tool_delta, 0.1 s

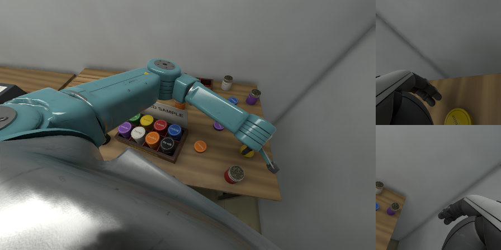R 318 54 186, 0 100 0, 52 0 85, 96, tips 15 -12 123, 21 106 124, 4 106 125. L 247 453 196, 0 100 -1, -80 0 -60, 69, tips 15 -5 125, 21 -89 125, 4 -89 125. Base. Head 31 57. Camera 509, 0 84 55, 100 0 0

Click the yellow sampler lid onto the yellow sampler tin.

R500500500t500500500 L502499500500500500499t500500500i500500500m500500500 B500500500 E500499
